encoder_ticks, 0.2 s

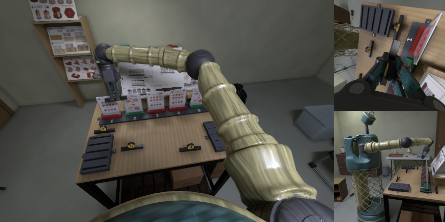R joints 96 15 82 68 118 99 -27, 808 47 183, -39 3 -92, 91 -16 -39, 15. Torso joints 683. Base. Head -19 44. Camera 128 -27 670, 68 -23 -69, -32 -95 0
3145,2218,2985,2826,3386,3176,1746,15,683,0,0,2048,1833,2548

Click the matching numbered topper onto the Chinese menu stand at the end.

3148,2152,2987,2703,3391,3212,1698,0,683,0,0,2048,1833,2548
